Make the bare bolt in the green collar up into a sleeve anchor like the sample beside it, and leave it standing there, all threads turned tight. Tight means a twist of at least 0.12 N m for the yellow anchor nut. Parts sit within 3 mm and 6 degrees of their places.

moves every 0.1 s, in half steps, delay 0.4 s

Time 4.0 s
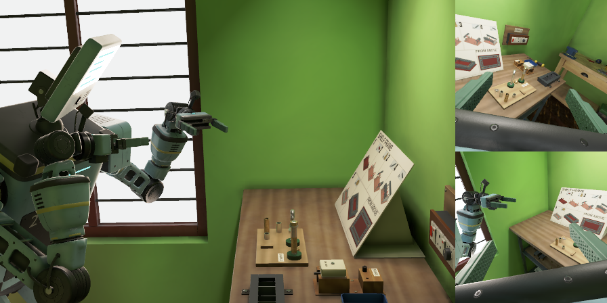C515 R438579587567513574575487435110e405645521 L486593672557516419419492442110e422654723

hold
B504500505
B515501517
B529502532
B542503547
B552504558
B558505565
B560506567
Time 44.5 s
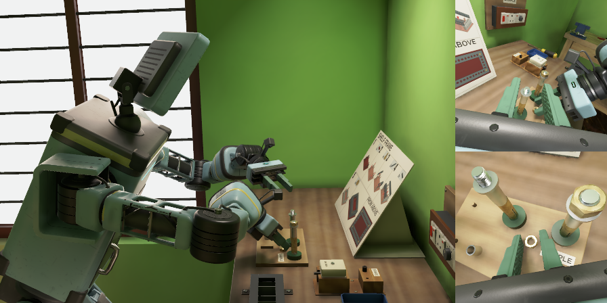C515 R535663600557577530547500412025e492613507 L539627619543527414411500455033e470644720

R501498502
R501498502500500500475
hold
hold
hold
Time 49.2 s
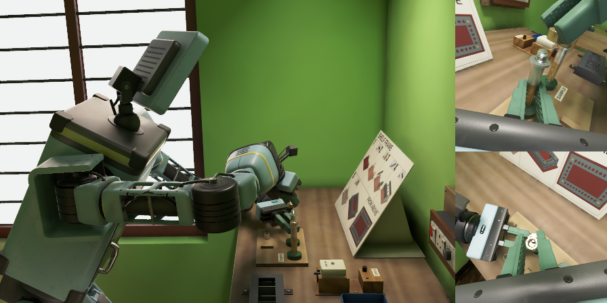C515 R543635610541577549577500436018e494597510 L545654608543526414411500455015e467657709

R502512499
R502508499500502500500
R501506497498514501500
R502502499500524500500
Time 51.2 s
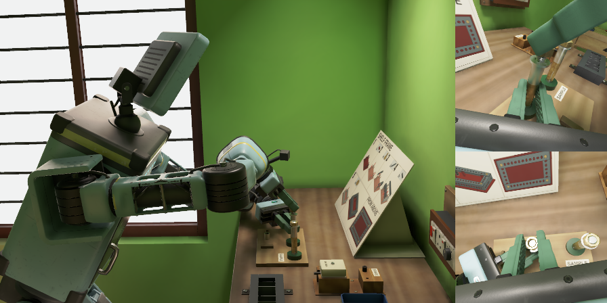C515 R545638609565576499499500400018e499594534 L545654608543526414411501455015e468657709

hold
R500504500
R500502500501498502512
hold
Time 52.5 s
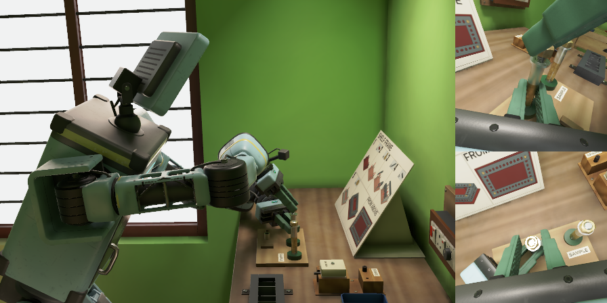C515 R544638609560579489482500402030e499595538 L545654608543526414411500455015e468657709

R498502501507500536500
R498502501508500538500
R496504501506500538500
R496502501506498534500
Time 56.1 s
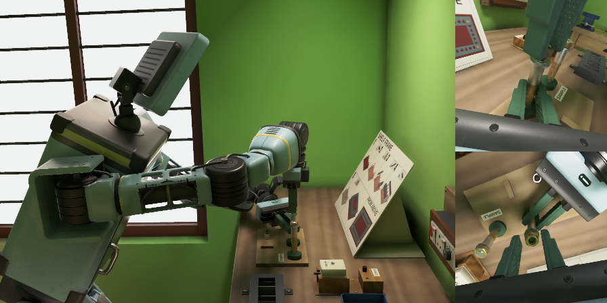C515 R543639609500600500517500598029e499596547 L545654608543526414411500455015e468657709

R500502500500544500500
R502502499499584503500
R502502499499604503500
R500502500499608503500
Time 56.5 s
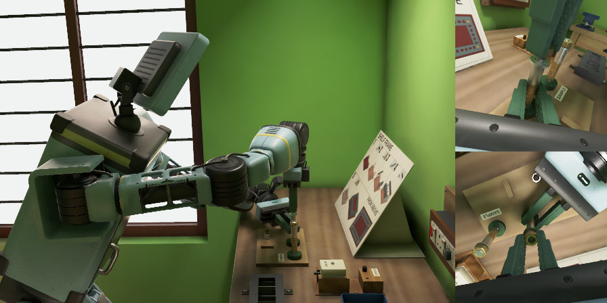C515 R543639609500600500520500598018e499596547 L545654608543526414411500455015e468657709

R500502500501606502500
R500502500501606502500
R501502502501608502500
R501502502501608502500
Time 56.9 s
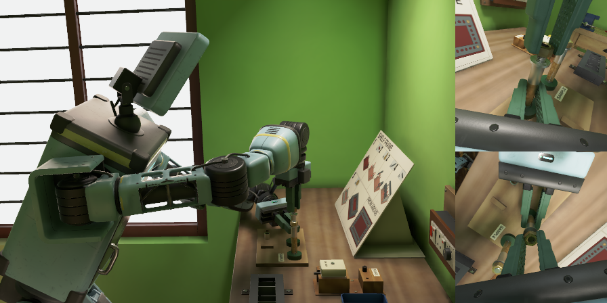C515 R543639609500600500578500562018e498596547 L545654608543526414411500455015e468657709

R501502502501608502500
R500502500501608502500
R500502500501606502500
R501502502501606502500
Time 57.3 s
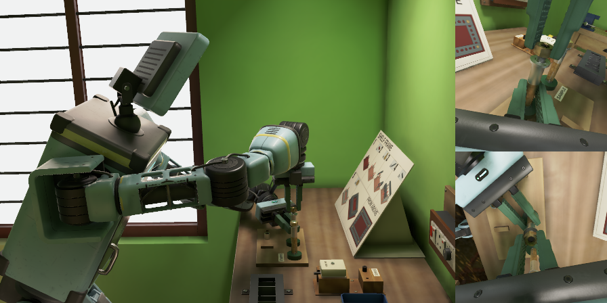C515 R543639609500600500599500487018e498596547 L545654608543526414411500455015e468657709

R501502502501608504500
R501502502501608504500
R501502502501608502500
R501502502501608502500
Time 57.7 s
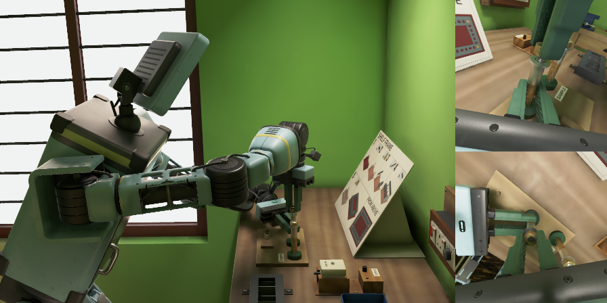C515 R543640609501600500560499420018e499596547 L545654608543526414411500455015e468657709

R501502502501608502500
R501502502501608502500
R501502502503608501500e501512497
R501502502503606501500
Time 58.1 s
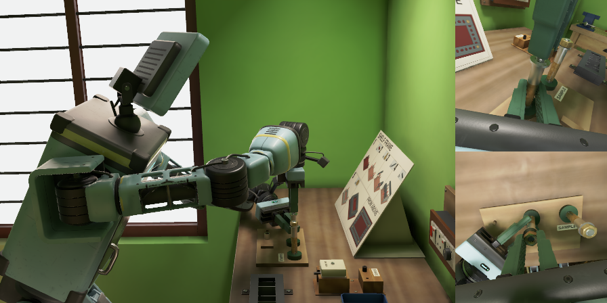C515 R543640609500600499484499401018e498597547 L545654608543526414411500455015e468657709

R502502499501606502500
R503502501501608502500
R503502501501608502500
R500502500501600502500
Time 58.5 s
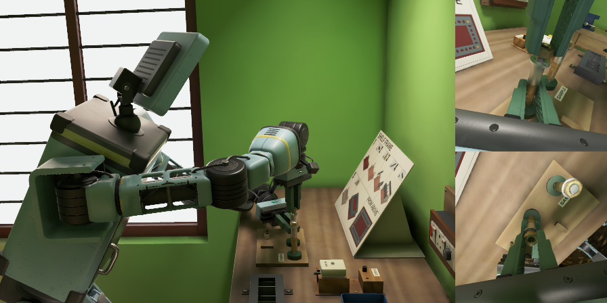C515 R543640609500600500418500443018e499598547 L545654608544526414411500455015e468657709

R500502500500564500500
hold
hold
hold
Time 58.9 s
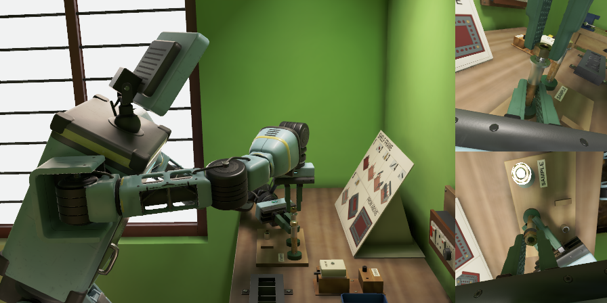C515 R543640609500600499402500518018e499598548 L545654608543526414411500455015e468657709

R503502501503500501511
hold
R500502500500500500500
R500500500
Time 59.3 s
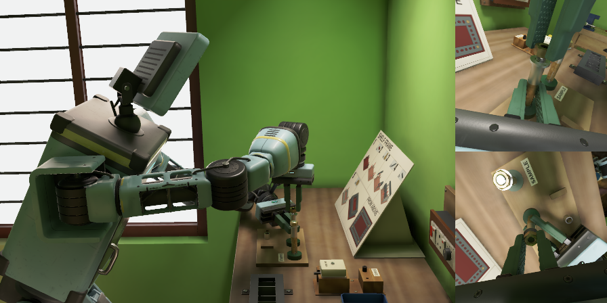C515 R543640609500600499404501528018e499598548 L545654608544526414411500455015e468657709

R502500499500476500500
R502500499500434500500
R500500500501404497500
R501500502501392497500
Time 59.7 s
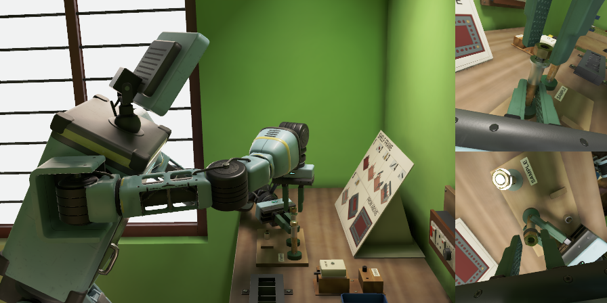C515 R543640609500600500404500528029e499599547 L545654608543526414411500455015e468657709

R502500499499392498500
R500500500499392498500
R500500500500392500500
R502500499502392499500
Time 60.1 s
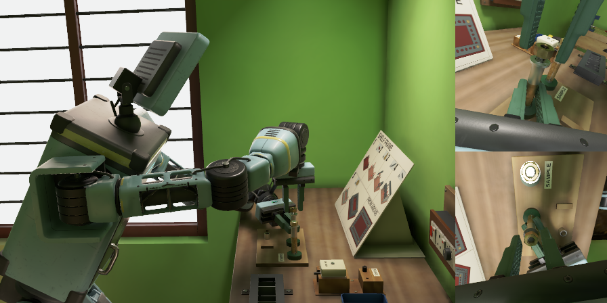C515 R543640609500600500406500466029e499598547 L545654608544526414411500455015e468657709

R503500501501392497500
R503500501501394497500
R501500502499394498500
R500502500499392498500
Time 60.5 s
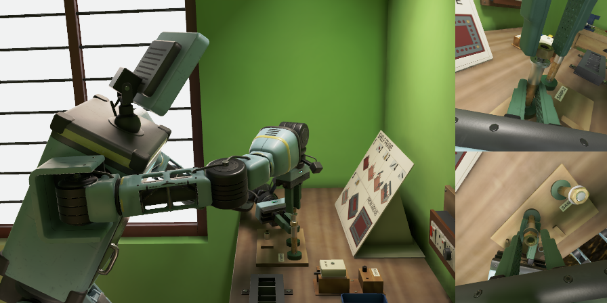C515 R543640609500600500459500409029e499598547 L545654608544526414411500455015e468657709

R500502500500392500500
R502502499502392499500
R502500499502392499500
R500500500499392498500
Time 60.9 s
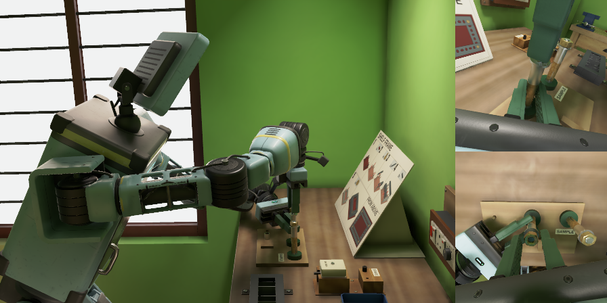C515 R543640610500600500537500407029e499597547 L545654608544526414411500455015e468657709

R500500500499392498500
R500502500501392497500
R502500499502392499500
R502500499500394500500
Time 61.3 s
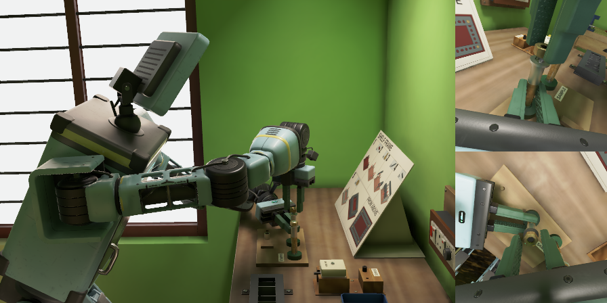C515 R543640609500600500593500463029e499596547 L545654608544526414411500455015e468657709

R501500502499394498500
R501500502501392497500
R500500500502390499500
R502500499500392500500
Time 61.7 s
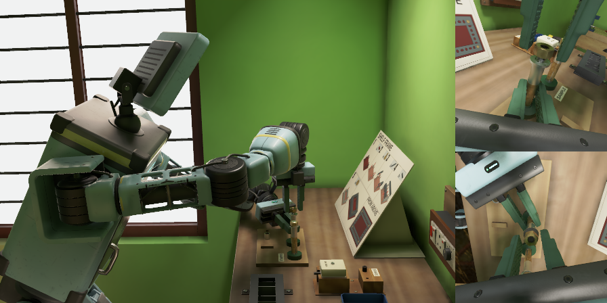C515 R543640609500600500591500541029e498596547 L545654608544526414411500455015e468657709

R502502499499392498500
R500502500499392498500
R500500500499416498500
R502500499500460500500
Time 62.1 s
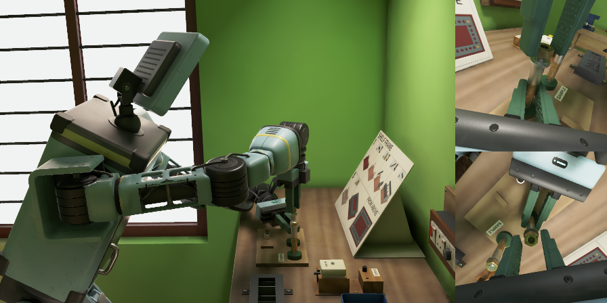C515 R543640609500600500534500594029e498596547 L545654608544526414411500455015e468657709

R502500499500490500500
hold
hold
R503502501500500500471
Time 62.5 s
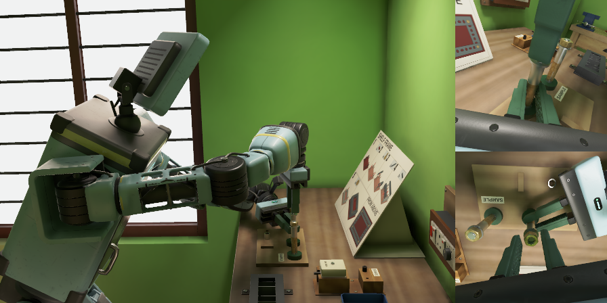C515 R543640609500600500476500597029e498596547 L545654608544526414411500455015e468657709

hold
R500500500
R500500500
R500500500501524502500
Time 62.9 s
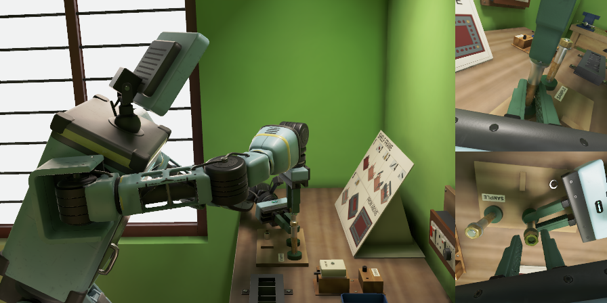C515 R543640609500600500476500597026e498596547 L545654608544526414411500455015e468657709

R500500500501568502500
R500500500501598502500
R500500500501606502500
R499500503501608502500
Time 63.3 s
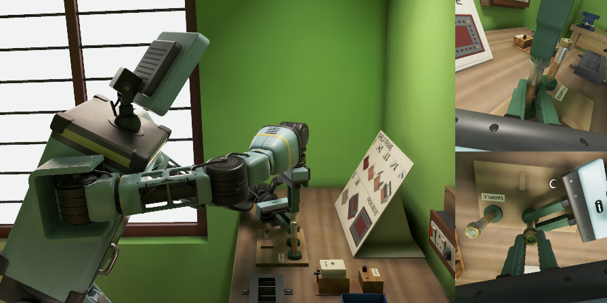C515 R543640609500600500482500598018e498596547 L545654608544526414411500455015e468657709

R499500503501608502500
R501500502501608504500
R501500502501608504500
R501500502501608502500
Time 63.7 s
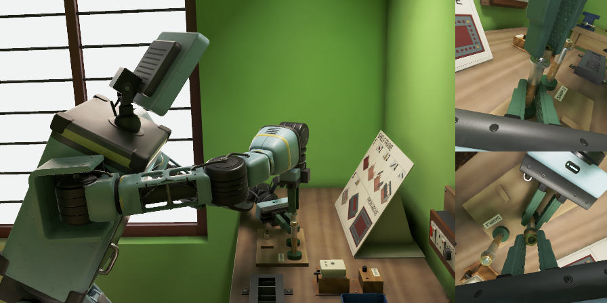C515 R543640609501600499555500583018e498596547 L545654608543526414411500455015e468657709

R501500502500606500500
R501500502503606501500
R501500502503608501500
R501500502501610502500
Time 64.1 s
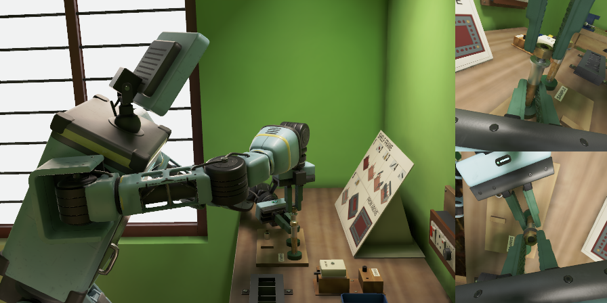C515 R543640609500600499598500518018e498596548 L545654608543526414411500455015e468657709

R501500502501608502500e500510500
R500500500501608502500
R500500500501608502500
R501500502501608502500
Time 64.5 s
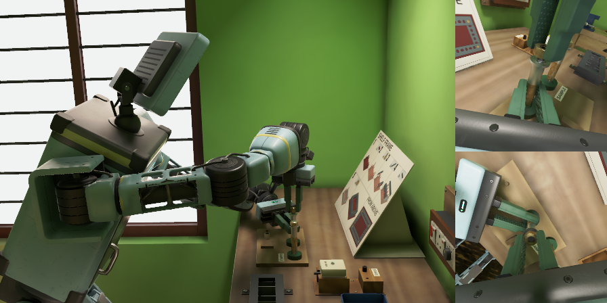C515 R543640609500600500581500442018e498596547 L545654608543526414411500455015e468657709

R501500502501608502500
R501502502501608502500
R501502502501608502500
R501502502503608501500
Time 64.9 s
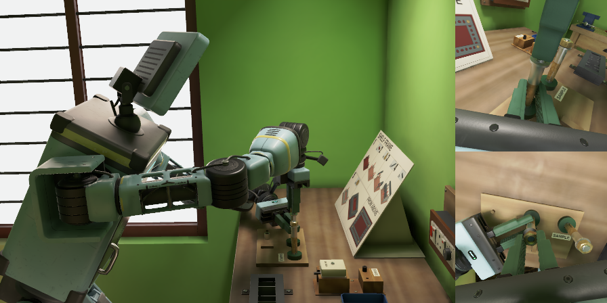C515 R543640609500600499514499401018e499597547 L545654608543526414411500455015e468657709

R501502502503608501500
R503502501501608502500
R503502501501608502500
R500502500501608502500
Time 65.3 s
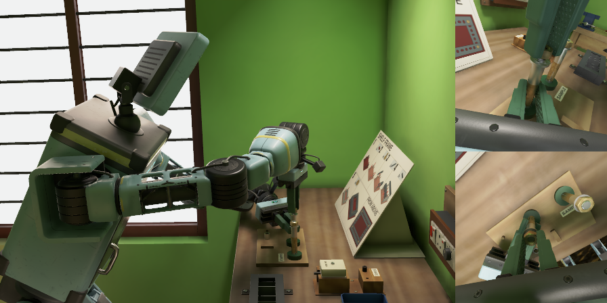C515 R543640609500600499438500421018e499598547 L545654608544526414411500455015e468657709

R500502500501608502500
R500502500501584502500
R500502500501542502500
hold
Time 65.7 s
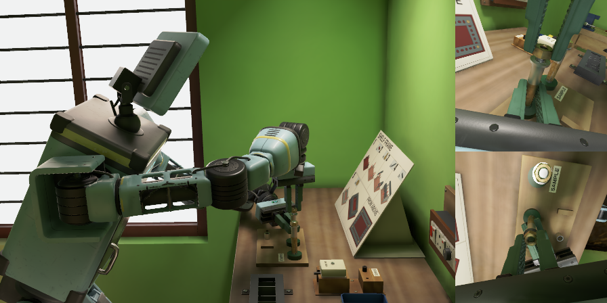C515 R543640609500600499402500480018e498598548 L545654608544526414411500455015e468657709

hold
R500502500500500500511
hold
hold
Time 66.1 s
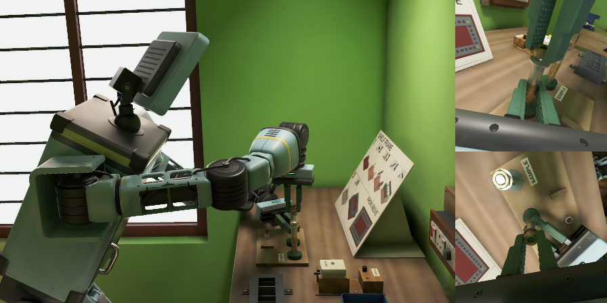C515 R543640609500600499404500528018e499598548 L545654608544526414411501455015e468657709

hold
R503500501502492499500
R503500501502454499500
R500500500500414500500
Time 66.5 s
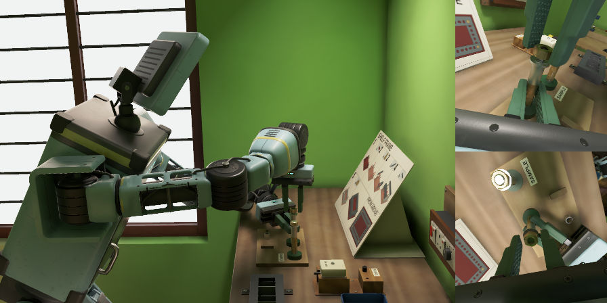C515 R543640609500600499404501528029e499599548 L545654608544526414411500455015e468657709

R500500500500396500500
R502500499499392498500
R502500499501392497500
R500500500501394497500
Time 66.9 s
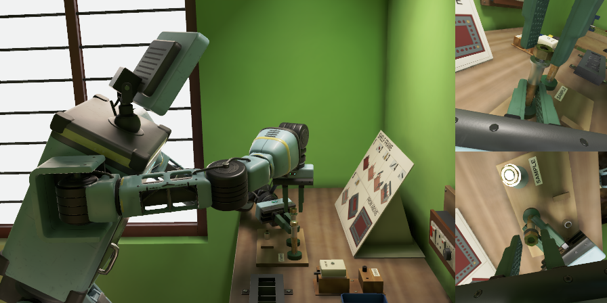C515 R543640609500600500400500496029e499598547 L545654608544526414411500455015e468657709

R501500502501392497500
R503500501500392500500
R502500499500392500500
R500500500501392497500
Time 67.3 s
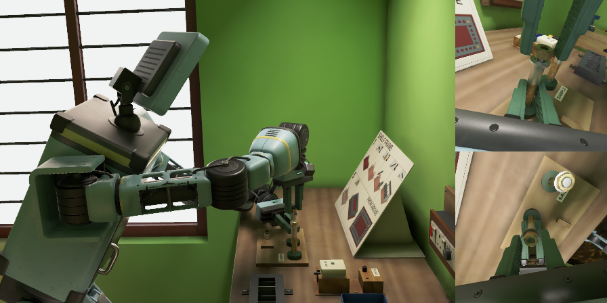C515 R543640609500600500427500432029e499598547 L545654608544526414411500455015e468657709

R500500500501392497500
R502500499499392498500
R502500499499392498500
R500502500502392499500
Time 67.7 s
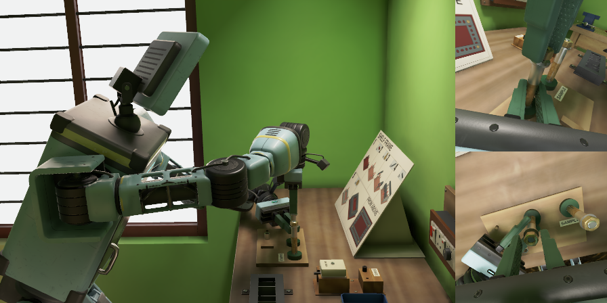C515 R543640609500600500498500400029e498597547 L545654608544526414411500455015e468657709

R500502500502392499500
R501500502499392498500
R501500502499392498500
R500500500502392499500
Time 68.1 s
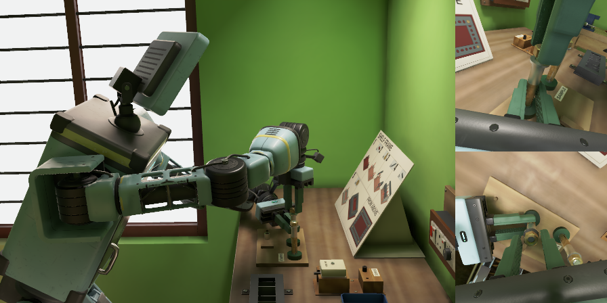C515 R543640609500600500578500437029e499597547 L545654608544526414411500455015e468657709

R502502499502392499500
R502500499499394498500
R500500500499392498500
R500500500502392499500
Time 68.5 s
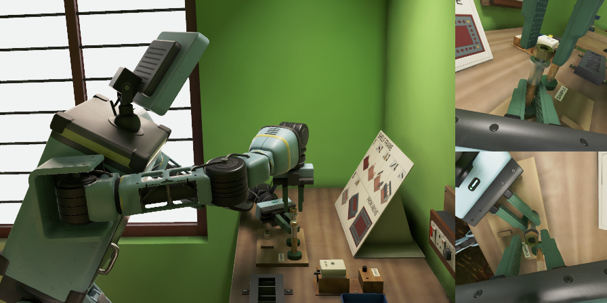C515 R543640610500600500599500512029e498596547 L545654608544526414411500455015e468657709

R502502499502392499500
R502502499499392498500
R503500501499392498500
R501500502499400498500
